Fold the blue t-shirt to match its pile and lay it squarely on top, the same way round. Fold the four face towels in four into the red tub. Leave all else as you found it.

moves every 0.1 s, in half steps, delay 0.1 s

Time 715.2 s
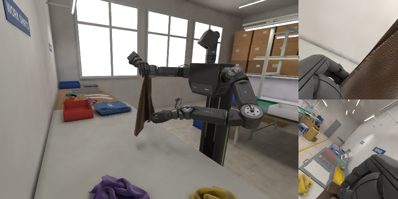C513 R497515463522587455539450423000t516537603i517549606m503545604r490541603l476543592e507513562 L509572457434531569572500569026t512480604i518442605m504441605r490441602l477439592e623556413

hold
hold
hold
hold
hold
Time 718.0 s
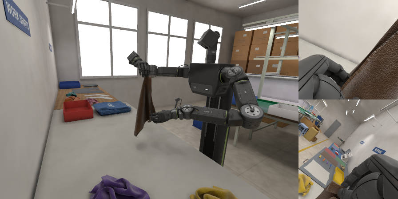C513 R497515463522587455539450423000t516537603i517549606m503545604r490541603l476543592e507513562 L509572457434531569572500569016t513473604i518446605m504443605r490447602l477445592e623556413

Lt500495499i500503499m500502500r500502500l500502500
Lt500500501i500501500m500503500r500499500l500499500
Lt500499501i500503500m500505500r500501500l500501500
Lt500502501i500499501m500501500r500503500l500502500
Lt501493498i500504499m500502499r500505500l500505500
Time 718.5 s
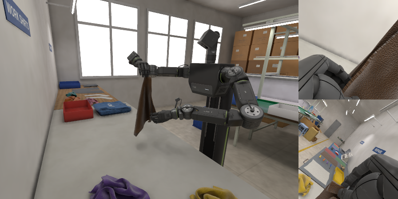C513 R497515463522587455539450423000t516537603i517549606m503545604r490541603l476543592e507513562 L509572457434531569572500569013t513473604i518448605m504447605r490448602l476447592e623556413

Lt500497500i500501500m500501500r500502500l500502500
Lt500493498i500504499m500503499r500503500l500503500
Lt499502501i500500501m500502501r500499500l501500500
Lt500501500m499500500r500502500l501502500
Lt501494498i500503499m500501500
Lt502484494i500509497m500504498r500503500l500503500
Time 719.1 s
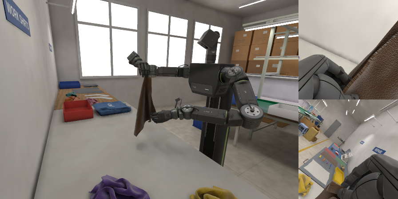C513 R497515463522587455539450423000t516537603i517549606m503545604r490541603l476543592e507513562 L509572457434531569572500569007t513469603i518451605m503449605r490452602l477451592e623556413

Lt502482493i499510496m501505498
Lt499503501i500499500m500500501r500499500l500499500
Lt500496499i499504499m500502500r500501500l500501500
Lt501489495i500508497m500504498
Lt501486494i500509497m500505498r500502500
Lt502485493i500510496m500505498l500501500
Lt502485493r500501500l500501500
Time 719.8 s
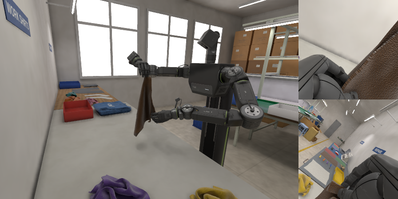C513 R497515463522587455539450423000t516537603i517549606m503545604r490541603l476543592e507513562 L509572457434531569572500569002t513465603i518452605m503450605r490455602l477453592e623556413

hold
Lt501484493
hold
hold
Lr500501500
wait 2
R497498509500504500500 L503494497494500500500
R495498514500510500500 L503490491489502497500
R490500519500514500500 L503484489484502496500
R488500521500516500500 L504482487482502496500
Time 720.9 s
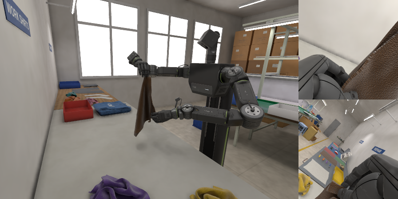C513 R496515464520587455536450421000t516537603i517549606m503545604r490541603l476543592e507513564 L509571455435535568573502569002t514465603i518452605m503450605r490456602l477454592e623553412

R486500523500516500500 L504480487479502496500
R486500526500516500500 L504478484477502495500
R486502526500518500500 L504476484476502493500
R486502526500518500500 L504474484476502493500
R485504527500520500500 L504472484474502492500
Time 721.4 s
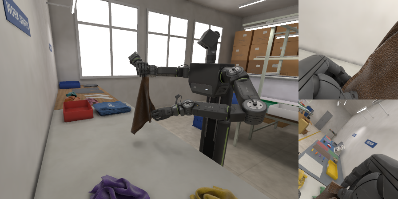C513 R492515468515587453527450418000t516537603i517549606m503545604r490541603l476543592e507513572 L509568452437546563574510567002t514465603i518452605m503450605r490456602l477454592e621545407

R485504527500520500500 L502470483473504493500
R484506529503522500500 L502468483472504492500
R485506527503524500500 L502466483470504494500i499511496
R484506526503524500500 L502464483470502494500
R484508526500524500500 L501462484470502494500e483448489
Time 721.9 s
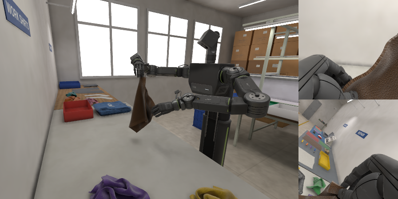C513 R488517474508587452514451414000t516537603i517549606m503546605r490541603l476543592e508513580 L509562448441560554576519563002t514465603i518452605m503450605r490456602l477454592e620536404

R485508527500524500500e508490538 L500462486469502492500t501484493m501506498l500501500e486462492
R485510527500524500500 L500460486469504492500e483448492
R486510526500524500500 L498460487469504492500e481448493
R486512526501524501500 L498458487469504492500
R488514524501526501500 L498458487469502492500
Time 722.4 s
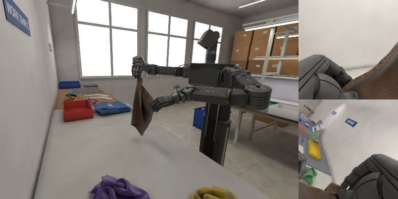C513 R485519479500587451499451413000t516537603i517549606m503546605r490541603l476543592e509511588 L509555445445573540578528556002t514465603i518452605m504451605r490456602l477455592e617526402

R486514523501526501500 L497458489469502492500
R488514521500526500500 L497458492469502492500
R489514520500524500500 L497458492469504492500
R490514519501524499500 L496458493469502492500
R492514517503524500500 L496458493470502494500
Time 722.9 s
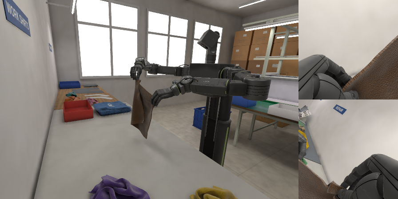C513 R481523483490588453482452414000t515537603i517549606m503546605r490541603l476543592e511509594 L508546442451584522581535547001t514465603i518452605m504451605r490456602l477455592e613517402

R490514516501522501500 L494458494470502494500
R492514514501522501500 L494460494473502493500
R493516513500522500500e504494510 L494462494473502493500e479460508
R495514511500522500500 L494462497473502493500
R495514511500520500500 L496464499474502495500
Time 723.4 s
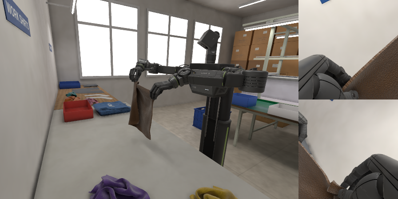C513 R478526486483588456468453418000t515537603i517549606m503546605r490541603l476543592e512508596 L507539440455589505584540538001t515465603i518452605m504451605r490456602l477455592e609510403

R496514510501518501500 L496464499476502493500
R497514509501518501500 L494466500477502495500
R499514507501516501500 L494468500480502495500
R499512507500516500500 L494470500482502496500
R497510506500514500500 L496474502483502498500
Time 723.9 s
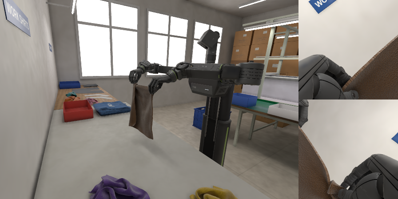C513 R477529488477588458459453422000t515537603i517549606m503546605r490541603l476543592e513509597 L505532439459591492586542530001t515465603i518452605m504451605r490456602l477455592e606504405

L499480501487502499500
R501502501 L501490501493500499500
hold
L503498500
hold
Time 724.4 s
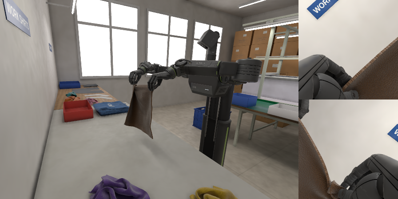C513 R477530488476588459455453424000t515537603i517549606m503546605r490541603l476543592e513510597 L505530439460591487586542527001t515465603i518451605m504451605r490456602l477455592e604502406

hold
hold
hold
L504498498
hold
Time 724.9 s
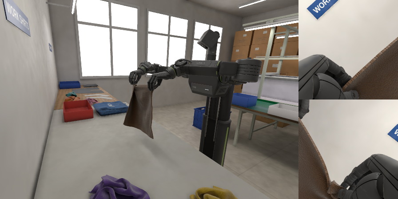C513 R477530488476588459456453424000t515537603i517549606m503546605r490541603l476543592e513510597 L504530439460591487586542527001t515465603i518451605m504451605r490456602l477455592e604502406

hold
L503498500
hold
hold
hold
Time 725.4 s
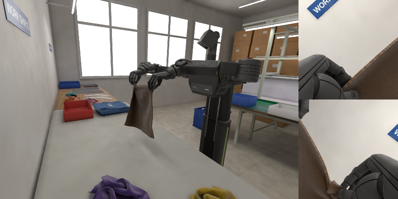C513 R477530488476588459456453424000t515537603i517549606m503546605r490541603l476543592e513510597 L505530439460591487586542527001t515465603i518451605m504451605r490456602l477455592e605502406

hold
hold
hold
hold
hold
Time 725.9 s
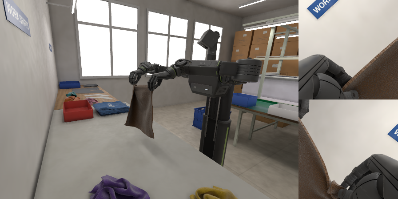C513 R477530488476588459456453424000t515537603i517549606m503546605r490541603l476543592e513510597 L505530439460591487586542527001t515465603i518451605m504451605r490456602l477455592e604502406

hold
hold
hold
hold
hold
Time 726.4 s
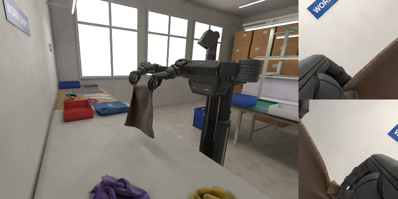C513 R477530488476588459456453424000t515537603i517549606m503546605r490541603l476543592e513510597 L505530439460591487586542527001t515465603i518451605m504451605r490456602l477455592e604502406

hold
hold
hold
hold
hold
